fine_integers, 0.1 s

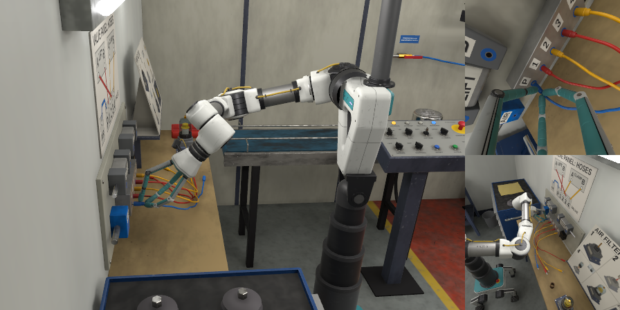R 643 154 996, 68 9 -72, -72 -9 -69, 8, tips 0 -18 200, 6 3 197, -7 3 198. Base. Camera 427 1265 1656, -2 -91 -41, -100 0 4
64346,15367,99602,-18707,16422,-6562,823,0,-1785,19969,565,337,19717,-653,282,19779,0,0,0

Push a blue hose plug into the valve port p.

65316,15210,99617,-18644,16424,-6625,1196,0,-1845,20020,-958,-408,19080,942,-445,19121,7,-4,-1
